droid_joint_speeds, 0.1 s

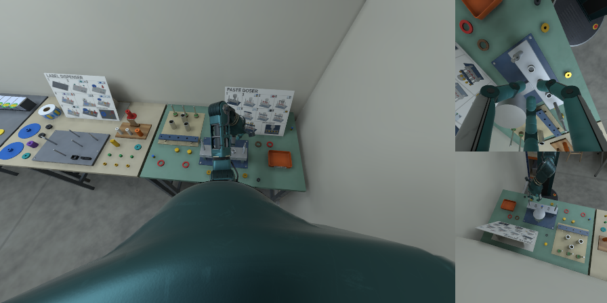R joints 4 27 94 -39 -103 -124, 527 -97 218, 0 0 -100, -25 97 0, 24, tips 0 -20 152, 18 10 153, -18 10 152. Torso joints 804. Base. Camera 95 -8 873, 49 -6 -87, -12 -99 0

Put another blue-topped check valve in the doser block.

[0.00, 0.06, -0.16, 0.01, 0.06, 0.05, 0.83, 0.000, 0.000, 0.000, 0.000, 0.000, 0.000, 0.000, 0.000, 0.000, 0.000, 0.057, 0.000, -0.11]
